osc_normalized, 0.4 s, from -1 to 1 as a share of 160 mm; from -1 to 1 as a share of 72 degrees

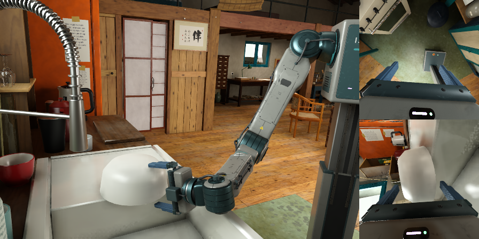R 517 -620 1009, -32 -92 -23, 8 21 -97, 110. L 450 378 1352, 0 0 -100, 0 -100 0, 110. Camera 1143 -342 1373, -92 -32 -24, -33 94 4

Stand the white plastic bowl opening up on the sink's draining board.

[-0.034, -0.099, 0.063, -0.011, 0.007, -0.001, -1.00, 0.000, -0.003, 0.001, 0.000, 0.000, 0.000, -1.00]
